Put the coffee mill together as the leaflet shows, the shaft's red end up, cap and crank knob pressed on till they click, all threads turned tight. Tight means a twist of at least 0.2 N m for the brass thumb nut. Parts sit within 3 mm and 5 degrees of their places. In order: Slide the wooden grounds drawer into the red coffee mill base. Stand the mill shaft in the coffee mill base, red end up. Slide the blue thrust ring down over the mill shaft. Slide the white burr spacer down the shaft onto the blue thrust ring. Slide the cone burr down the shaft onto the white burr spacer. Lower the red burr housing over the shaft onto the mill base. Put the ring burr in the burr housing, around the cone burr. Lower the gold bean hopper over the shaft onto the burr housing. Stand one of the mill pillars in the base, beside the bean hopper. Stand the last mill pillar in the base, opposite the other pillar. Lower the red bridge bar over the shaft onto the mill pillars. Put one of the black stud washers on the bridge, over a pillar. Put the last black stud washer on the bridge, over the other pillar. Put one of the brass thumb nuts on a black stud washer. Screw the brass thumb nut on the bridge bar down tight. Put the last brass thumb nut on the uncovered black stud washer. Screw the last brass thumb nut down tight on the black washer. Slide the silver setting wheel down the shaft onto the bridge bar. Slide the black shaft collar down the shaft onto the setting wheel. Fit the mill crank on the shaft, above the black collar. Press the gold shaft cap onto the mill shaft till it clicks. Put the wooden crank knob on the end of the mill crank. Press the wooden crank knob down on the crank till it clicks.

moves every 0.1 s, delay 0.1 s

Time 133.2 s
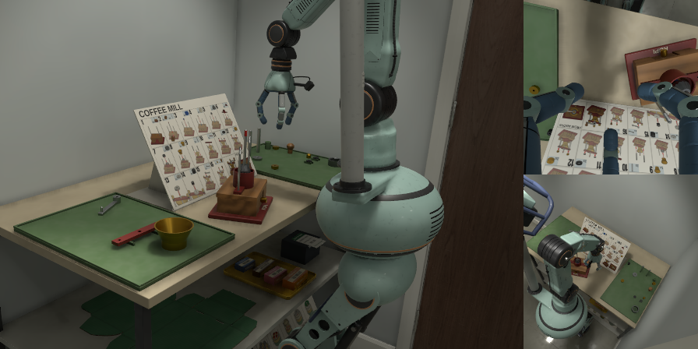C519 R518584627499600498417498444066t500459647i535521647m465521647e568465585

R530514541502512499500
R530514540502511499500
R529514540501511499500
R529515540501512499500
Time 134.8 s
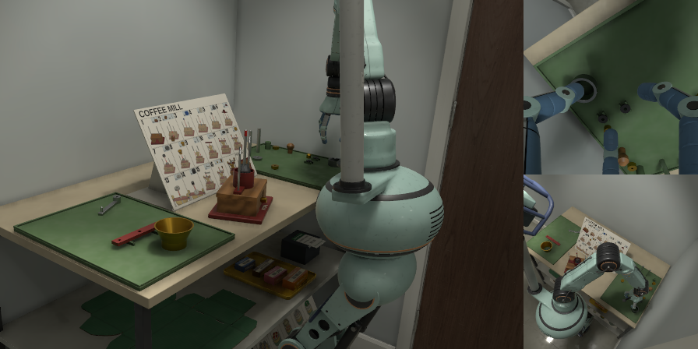C519 R569612696499600500400499508066t500459647i535521647m464521647e564484641

R517521524501503499500
R511518515
R505514508
R502508503
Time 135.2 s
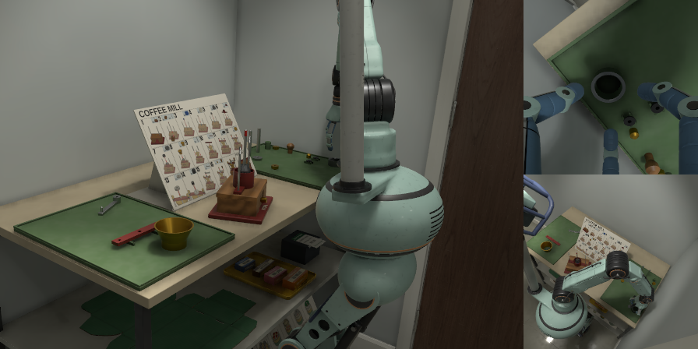C519 R575620704500600500401500510066t500459647i535521647m464521647e567491649

hold
hold
hold
R500507499
R500514499
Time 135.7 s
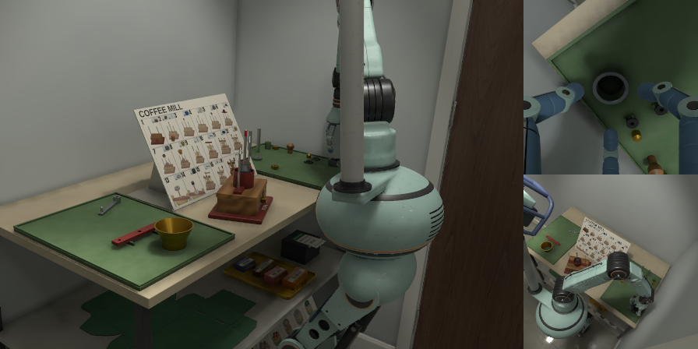C519 R575621704500600501401500510066t500459647i535521647m464521647e567492650

R500519499
R500521500
R500518499
R500512500
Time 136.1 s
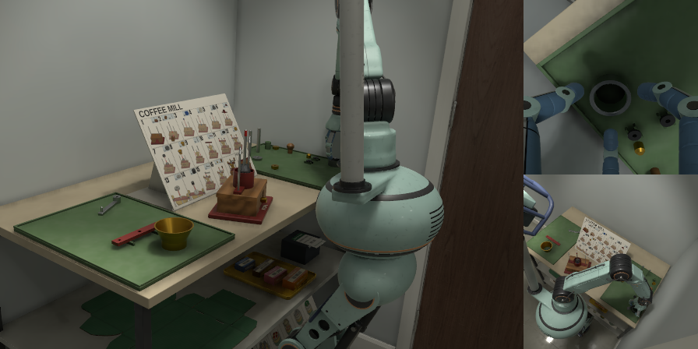C519 R575630704500600500401500510066t500459647i535521647m464521647e567497654

R500506500
R500502500
hold
hold
Rt500505500i495497500m505497500
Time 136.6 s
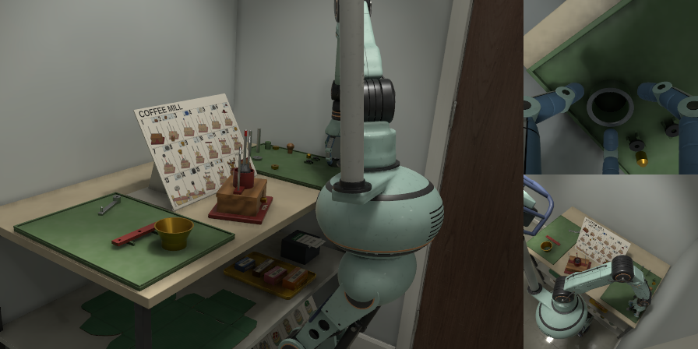C519 R575632703500600500401500510066t500459647i535521647m464521647e567498655

hold
Rt500506500i495497500m505497500
Rt500506500i495497500m505497500
Rt500506500i495497500m505497500
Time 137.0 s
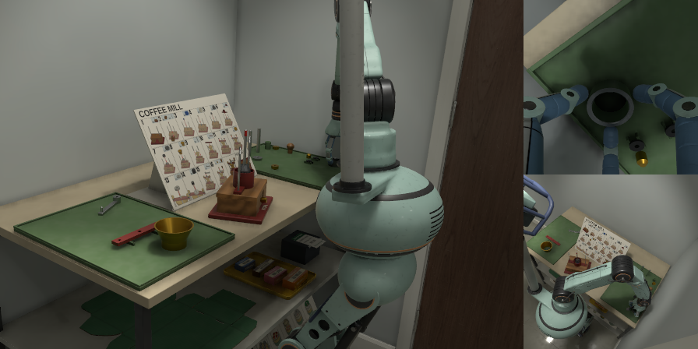C519 R575632704500600501401500510053t500466647i530517647m470517647e567498655

Rt500506500i495497500m505497500
Rt500500499i495497500m505497500
Rt500506498i494496498m506496498
Rt500511496i487493495m512493495
Rt500516495i482490492m517490492
hold
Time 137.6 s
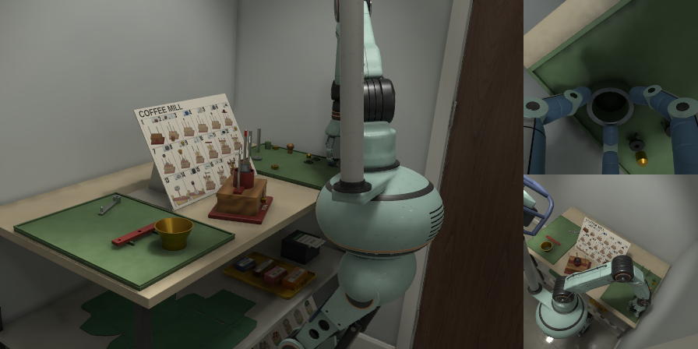C519 R575632704500600500401500510046t500468647i526515647m473515647e567498655

Ri484490493
hold
hold
R499492499
R497484496
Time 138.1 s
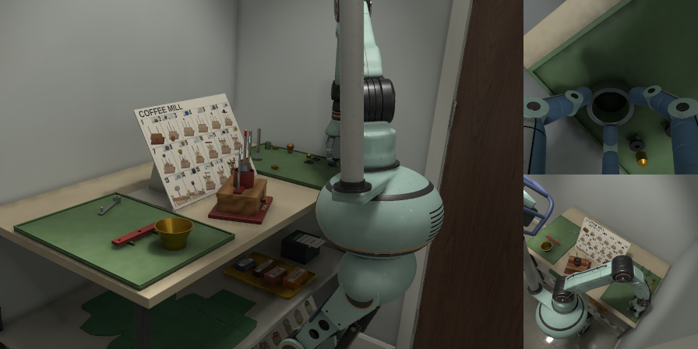C519 R575631703500600500401500510046t500469647i526515647m474515647e567497654

R490479487
R483477477
R478475470
R475474465499501500500
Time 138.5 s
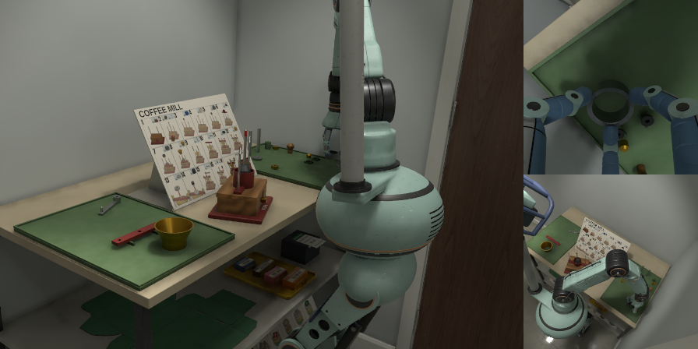C519 R568621694500600501401500510046t500469647i526515647m474515647e563488644

R473475463
R472475462499501500500
R472476462i484489492
R473477462499501501500
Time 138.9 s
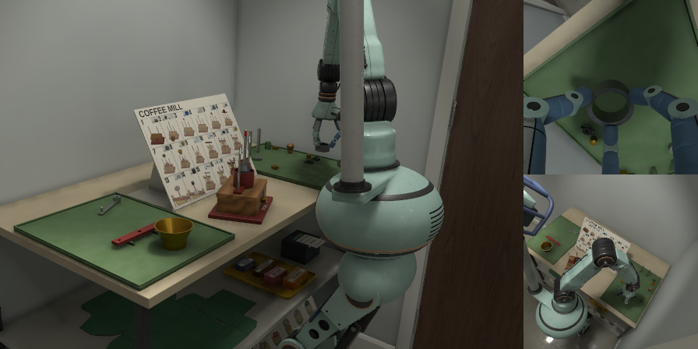C519 R556610678500600501401500512046t500469647i526515647m474515646e558477627

R472477462
R472477462499501500500
R472477462
R472478462499501501500
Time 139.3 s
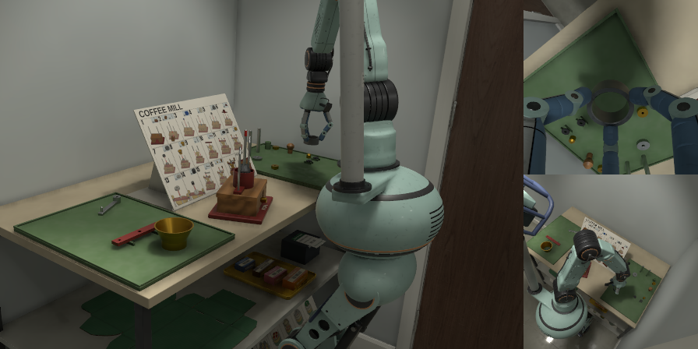C519 R544600661500600501401500513046t500469647i526515646m474515646e556469609

R471478463499501501500
R471478462499501500500
R471478461499501500500
R471478461499501501500
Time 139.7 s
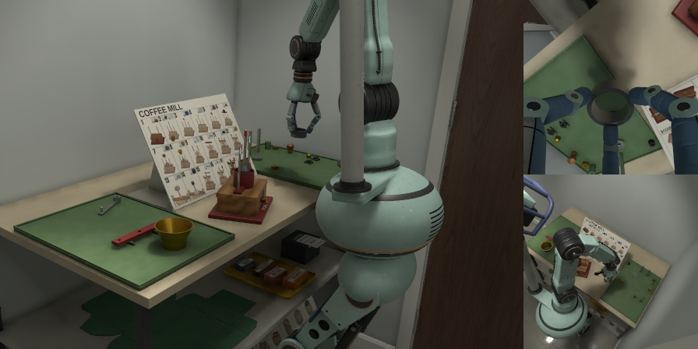C519 R529589642500600501401500515046t500469647i526515646m474515646e562466592

R471478461499501501500
R471479461
R470479462499501501500
R470479461
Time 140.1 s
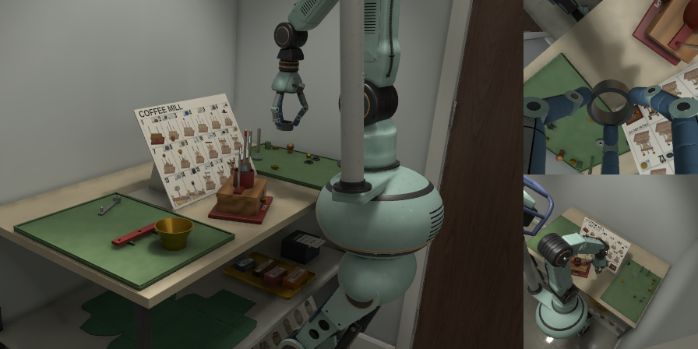C519 R518581627500600501401500517046t500469647i526515646m474515646e571465584

R470480460498501501500
R470480461498501500500
R470482461499501500500
R469483460499501501500
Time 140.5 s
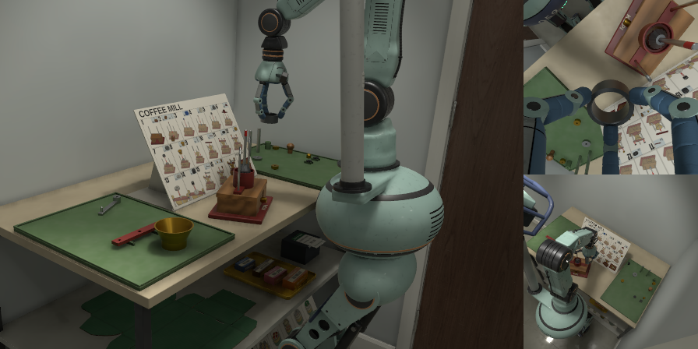C519 R506573609500600501402500518046t500469647i526515646m474515646e575465586

R471486462
R473489464
R478497472
R484505480
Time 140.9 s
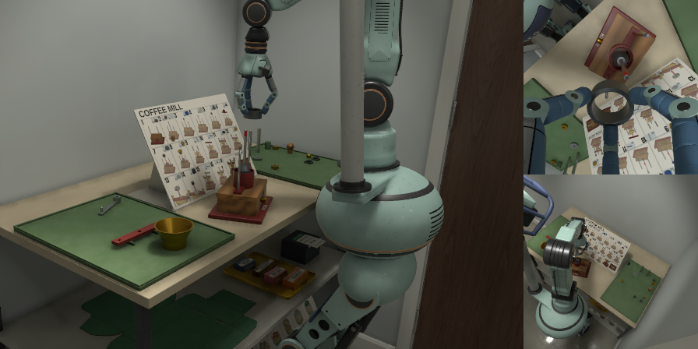C519 R495569594500600501402499519046t500469647i526515646m474515646e571465589

R491517489
R497528496t500514495i484488493
R499539500
R500545500
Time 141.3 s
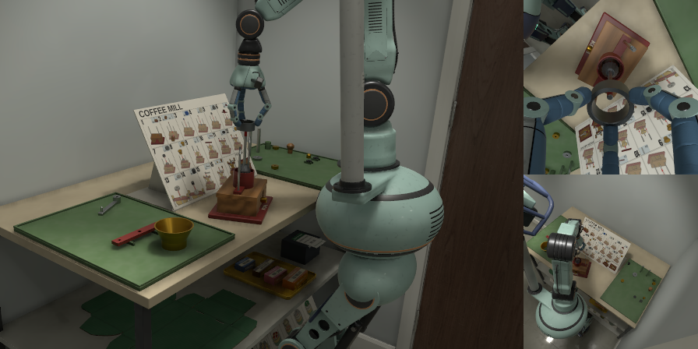C519 R492581592499600500402499519046t500468647i527515646m474515646e561465590

R500544500
R501536500
R501527500
R500517500
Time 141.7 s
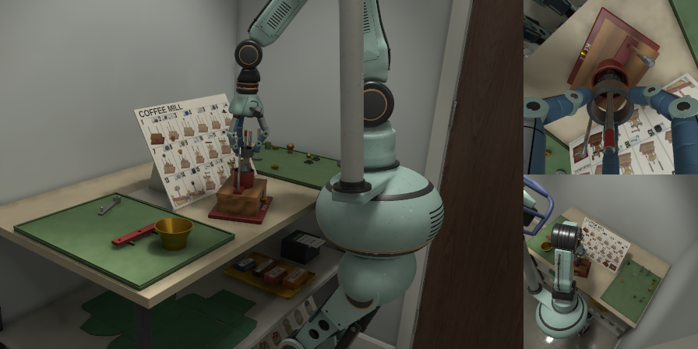C519 R492597592499600500402499519046t500468647i527515646m474515646e548468591

R501508500
hold
hold
hold
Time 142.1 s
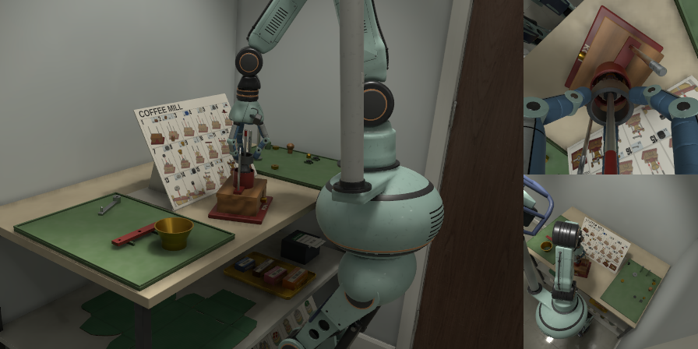C519 R493599592499600500402499519046t500468647i527515646m474515646e546469591

R499506500499500499500
R499511499499501498500
R499511500500501499500
R500509500i484490493m515490493
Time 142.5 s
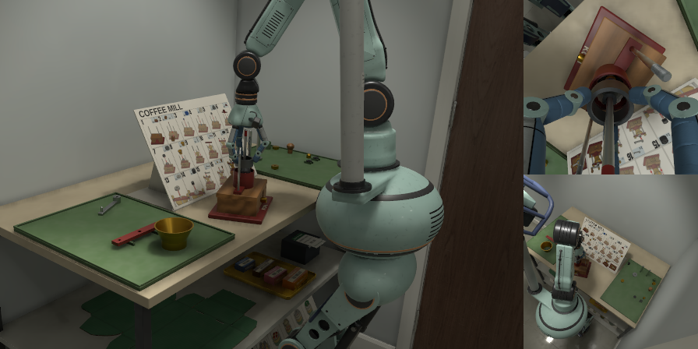C519 R492603591501600499402501520046t500468647i527515646m474515646e542470592

R501505500
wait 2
Rt500511497i488492496m511492496
Rt500504499i496497499m504497499
Rt500499500i501500500m499501500
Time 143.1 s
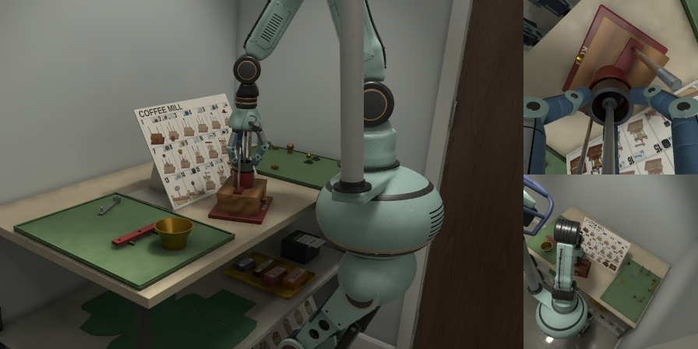C519 R492604591501600499402501520046t500468647i527515647m474515647e541470592

Rt500497500i503501500m498502500
Rt500495500i504502500m496502500
Rt500495500i505503500m494503500
Rt500497500i503503500m496502500
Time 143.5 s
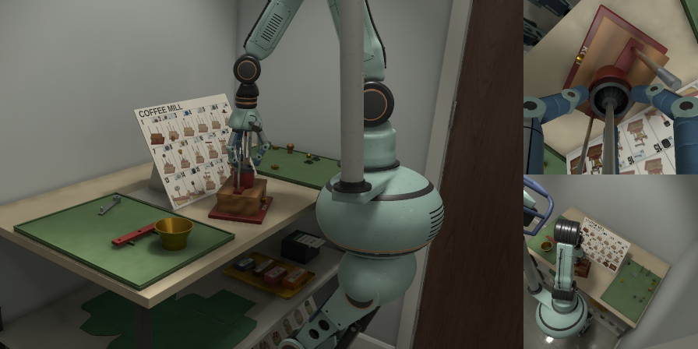C519 R492604591501600499402501519056t500463647i531517647m470517647e541470592

hold
R500499500m499501500
R500491500
R500480500
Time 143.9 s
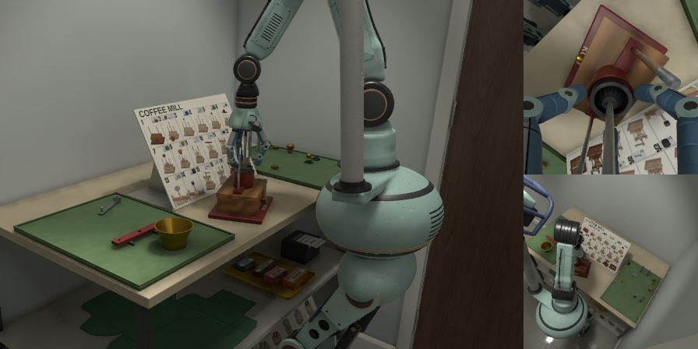C519 R492603591501600499402501519060t500462647i532519647m467519647e542470592

R500467500
R500458500
R500457500
R500462500
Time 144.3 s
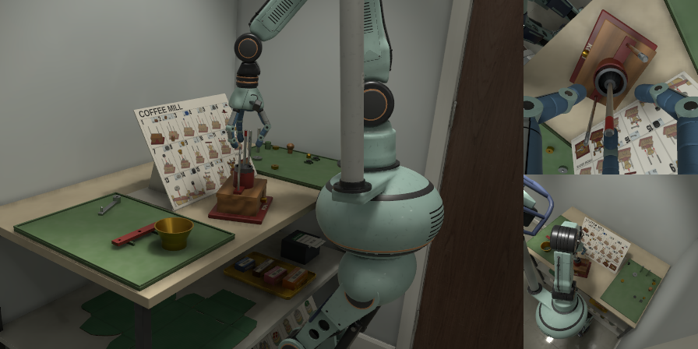C519 R493584591500600499402500519060t500462647i533519647m467519647e557466590

R499471500
R500482500
R500491500
hold
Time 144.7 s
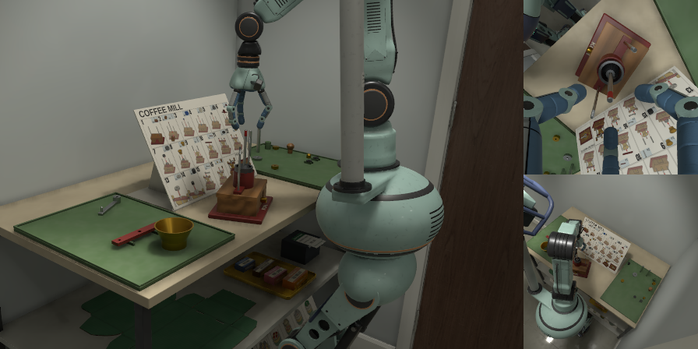C519 R493577591500600499402501519060t500462647i533519647m467519647e563465590

hold
hold
R497497495t500489500i510506500m490506500
R494495489t500477500i520512500m480512500
R489501480500499500500
